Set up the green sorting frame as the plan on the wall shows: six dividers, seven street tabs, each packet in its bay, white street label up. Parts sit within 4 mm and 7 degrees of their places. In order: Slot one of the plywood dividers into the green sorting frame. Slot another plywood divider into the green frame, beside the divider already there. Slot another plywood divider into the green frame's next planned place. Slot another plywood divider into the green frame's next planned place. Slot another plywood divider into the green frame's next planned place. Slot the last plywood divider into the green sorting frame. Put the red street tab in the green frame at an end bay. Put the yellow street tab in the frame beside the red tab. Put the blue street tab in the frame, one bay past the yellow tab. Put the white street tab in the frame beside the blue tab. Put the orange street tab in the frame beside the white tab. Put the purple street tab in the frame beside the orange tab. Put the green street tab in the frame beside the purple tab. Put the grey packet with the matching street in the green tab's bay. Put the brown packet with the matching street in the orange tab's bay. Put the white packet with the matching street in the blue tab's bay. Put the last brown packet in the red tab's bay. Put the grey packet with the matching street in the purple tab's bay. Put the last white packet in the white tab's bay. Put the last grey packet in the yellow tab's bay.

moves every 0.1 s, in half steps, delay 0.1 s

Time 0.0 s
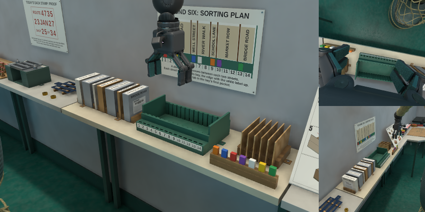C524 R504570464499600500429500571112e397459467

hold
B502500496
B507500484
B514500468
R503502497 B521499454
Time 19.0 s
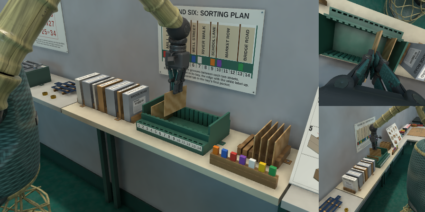C524 R513600524496600495422500563003e451473453

R498512501
R500516500
R501514502502502499500
R502510504503502497500
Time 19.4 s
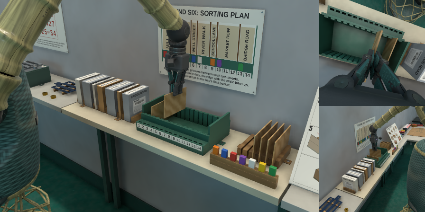C524 R513603524496600495422500563003e452474454

R499512498507500495500
R495518493508500492500
R495532493507500495500
R497542497
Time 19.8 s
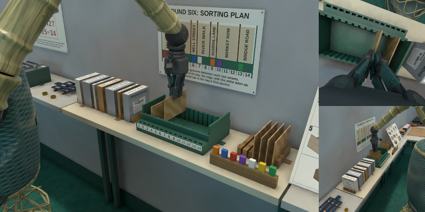C524 R512607523500600500423500563003e452474454

R499544498
R499540498
R499526498
R500514500
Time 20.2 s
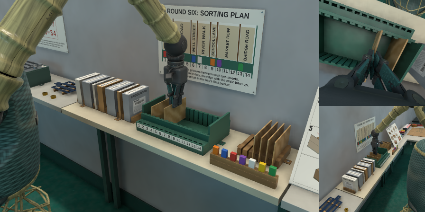C524 R512615523499600500423499563003e454476456

hold
hold
R498500501500500500510
R498500501500500500504
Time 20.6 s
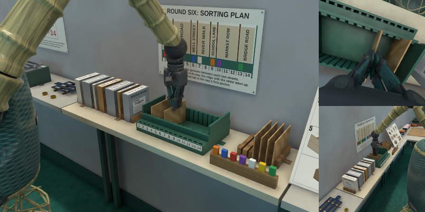C524 R512617523499600500423499563003e455477456

hold
R500500500
R500498500
R500488500
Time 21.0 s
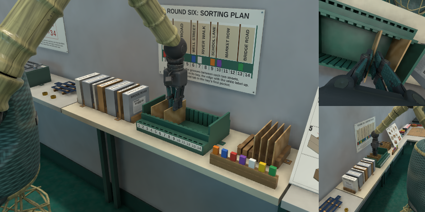C524 R512617523499600500423499563010e455477456

R500476500
R500470500
R504468498
R519478488
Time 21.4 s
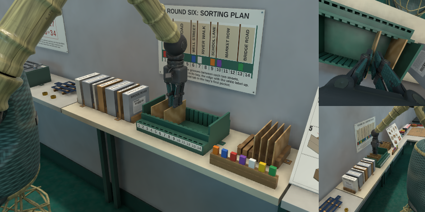C524 R512612523500600500423499563010e453475454

R537490474
R557498459
R574500448
R585498439
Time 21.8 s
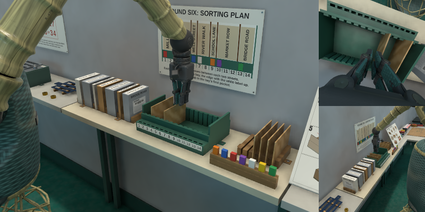C524 R522610516499600500423499563010e459476448

R589500437
R591500436e548524454
R589500437e546526455
R591500436e543528458
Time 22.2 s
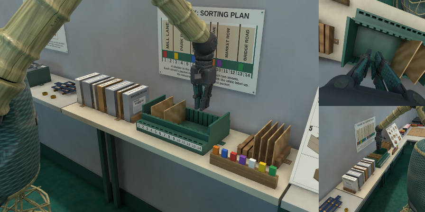C524 R541610503499600500423499563010e470482438

R587500438e541530463
R591500436e541532463
R591500436e542534465
R589500437e540536466
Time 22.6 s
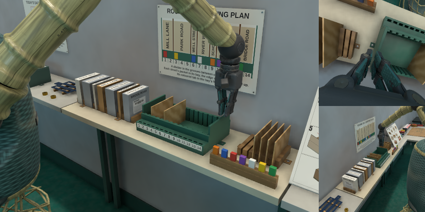C524 R561610489499600500423499563010e479489429

R587500438e539540469
R578500444e534538473
R567502453e530534479
R545504468e521526487
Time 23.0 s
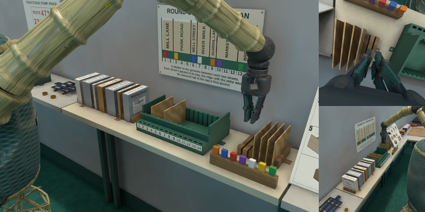C524 R577610477499600500423499563010e486496424

R525506483e511516495
R510504494e506506500
Re502500499
hold
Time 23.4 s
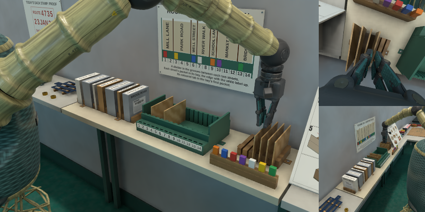C524 R584611472499600500423499563010e489500422

hold
hold
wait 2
R499506503
R499512503
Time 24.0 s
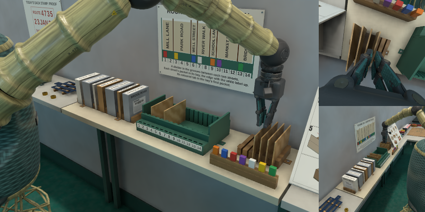C524 R584612472499600500423499563010e489500422

R499520503
R500526500
R500524500
R498518501
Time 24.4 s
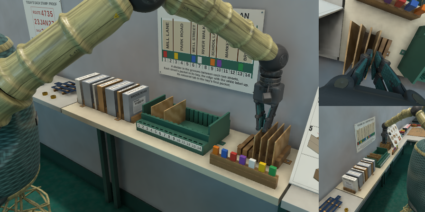C524 R584616472499600500423499563010e490502423

R498510501
hold
hold
R500498500499500498490
hold
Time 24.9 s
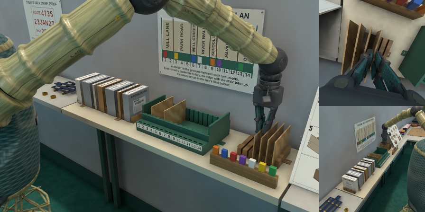C524 R584618472499600500423499563010e491503423

hold
hold
R500494500
R498482501
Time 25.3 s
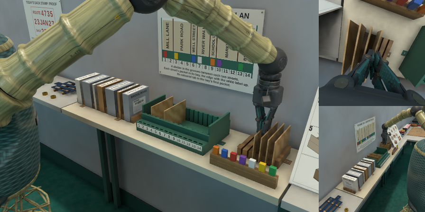C524 R584618472500600500423500563003e490502423

R498460501
R499436503
R492420508
R476412516499500503500
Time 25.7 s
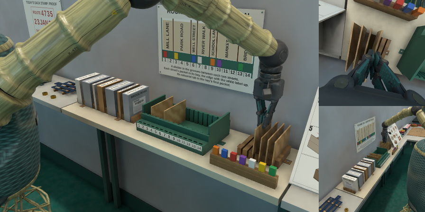C524 R584607473500600500423500563003e487496423

R457422531
R436442548
R421466559496500502500
R411482563
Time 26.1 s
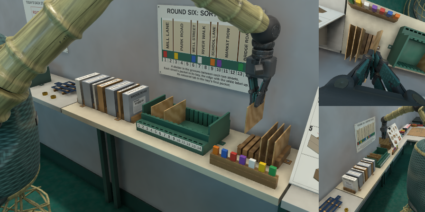C524 R573593481500600499423500563003e477486426

R410494565499500503500e459464526
R409498564499500503500e461470527
R411500563
R410498565499500503500
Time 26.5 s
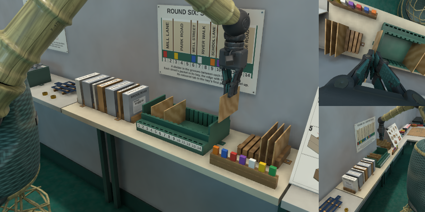C524 R553592494499600498423500563003e467478433

R410498565497500503500
R409500564
R411502563499500503500
R412502565499500503500
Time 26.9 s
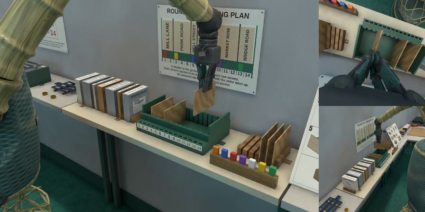C524 R534592508498600496423501563003e457473442

R422514556
R439532545499500503500
R461538527
R481534512
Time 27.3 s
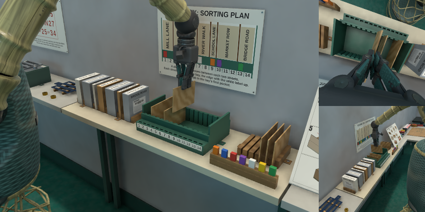C524 R519595519497600495423501563003e451472449

R493520505
R498508501
R500502500
hold
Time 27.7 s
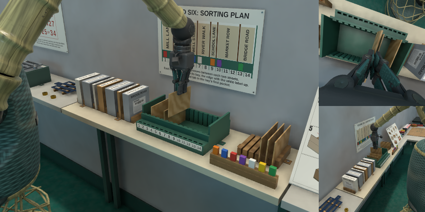C524 R517600521496600495423500563003e452473452

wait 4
R500502500
R501506502
R501514502
R501518502
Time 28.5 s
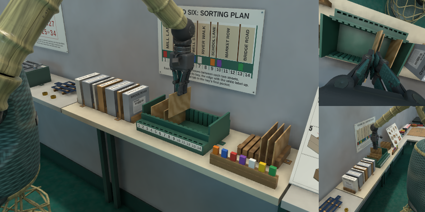C524 R517601521496600495423500563003e452474452

R501514502501500497500
R501508502503500497500
R497512497507500495500
R495520493508500494500
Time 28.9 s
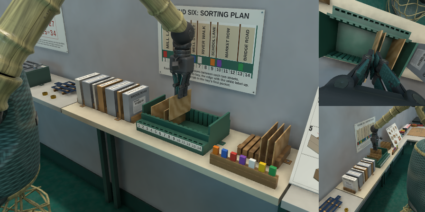C524 R517605521498600497423500563003e453474452

R496534495507500495500
R497542497
R497544499
R499538498
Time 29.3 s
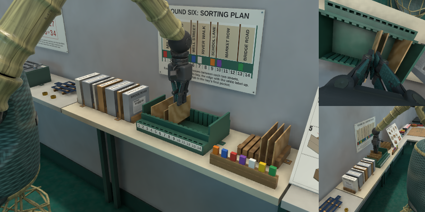C524 R516613520500600500423500563003e455476453

R499526498
R500514500
R500506500
hold
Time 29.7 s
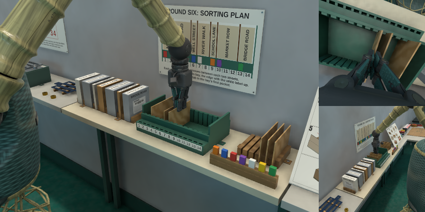C524 R516617520500600500423500563003e456478455

hold
hold
hold
R498500501500500500510
R498500501500500500504
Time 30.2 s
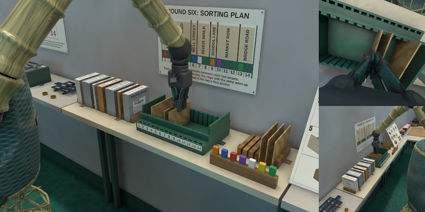C524 R516617520500600500423500563003e457478455

hold
hold
R500492500
R500482500
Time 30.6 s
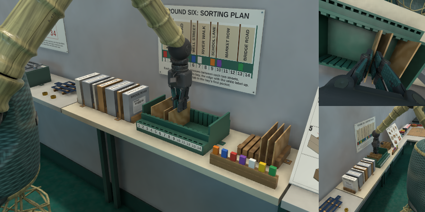C524 R516617520500600500423500563010e456478454

R500472500
R502468499
R510472494
R525484481
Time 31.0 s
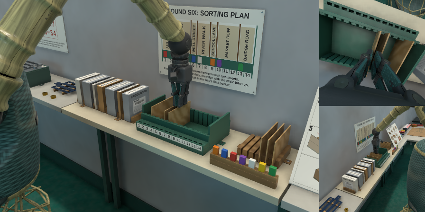C524 R517611519500600500423500563010e455475452

R547494467
R567500453
R580500443
R587500438
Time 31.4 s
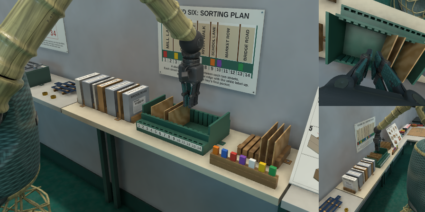C524 R531610510500600500423500563010e462478445

R589500437
R589500437
R589500437
R589498437
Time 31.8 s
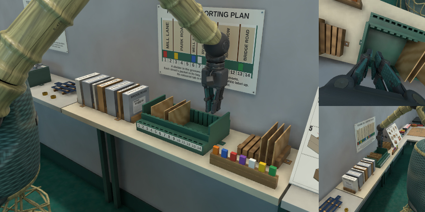C524 R550610496500600500423499563010e472483436

R591498436
R589500437
R589500437
R589500437e546544464
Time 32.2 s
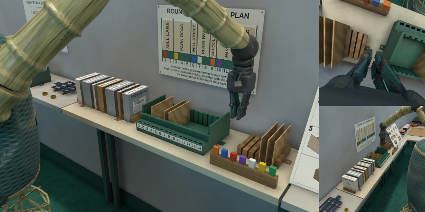C524 R570610482499600500423499563010e481491428

R583500440
R574502448
R556504462
R536506477
